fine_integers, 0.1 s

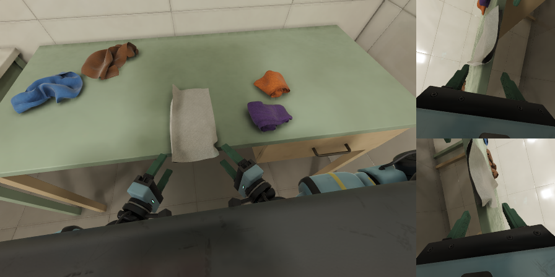R 409 -94 805, 88 46 -13, 16 -1 99, 72. L 406 90 799, 87 -47 -16, -18 -1 -98, 72. Base. Head -8 58. Camera 188 -10 1281, 52 -7 -85, -14 -99 0
40920,-9437,80512,10916,16554,15205,7193,40574,9047,79909,-11130,16783,-15219,7182,0,0,0,-1403,10138

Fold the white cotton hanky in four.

41746,-8220,80492,10914,16559,15203,7193,41429,7853,79885,-11122,16785,-15216,7183,22,0,0,-1386,10124
